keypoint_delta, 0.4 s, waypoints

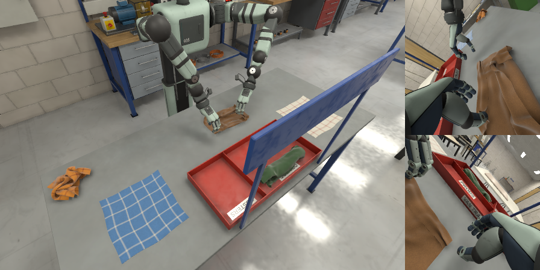R 45 702 740, 5 100 4, 66 0 -75, 35, tips 13 15 104, 18 63 105, 4 64 105, -11 64 102. L 195 707 875, -3 100 0, 45 1 89, 42, tips 13 -15 104, 18 -69 105, 4 -70 105, -11 -68 102. Base. Camera 770, -1 72 69, 100 1 0

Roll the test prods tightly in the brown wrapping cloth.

R516506513501501506500501494t501499500i500500500m500500500r500500500 L524499500467500509522501486t500503500i500502500m500502500r500500500 B500500500
